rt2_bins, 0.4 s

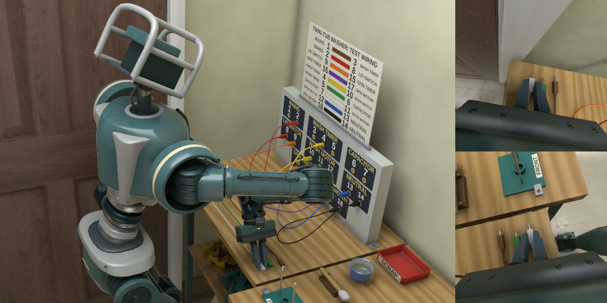R 291 -224 17, -5 -49 -87, -100 10 0, 11. L 342 325 20, 35 52 -78, 94 -23 26, 11. Base. Camera -505 -1315 1149, 45 74 -49, 87 -49 5

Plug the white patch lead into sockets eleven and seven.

0 129 128 132 128 128 128 255 128 128 132 128 128 128 255 128 128 128
